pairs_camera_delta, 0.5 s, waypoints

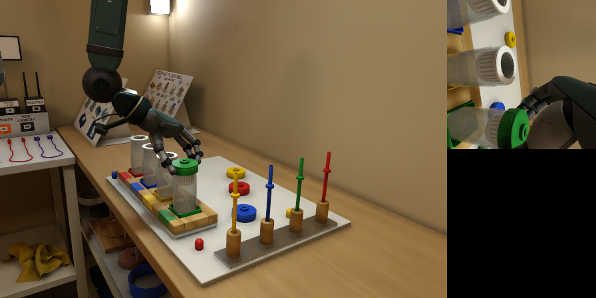R -89 34 767, 45 89 -9, 60 -23 77, 55, tips 15 11 125, 21 81 126, 4 81 125. Base. Camera 418, 2 -95 -30

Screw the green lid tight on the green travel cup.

position x=+4 y=-1 z=-1 rotation rx=+30.9 ry=+34.1 rz=+30.7 grip=-18 thumb thumb_x=+2 thumb_y=+20 thumb_z=-3 index index_x=-1 index_y=-13 index_z=-2 middle middle_x=+0 middle_y=-8 middle_z=-1 | base forward=+0 left=+0 turn_left=+0.0
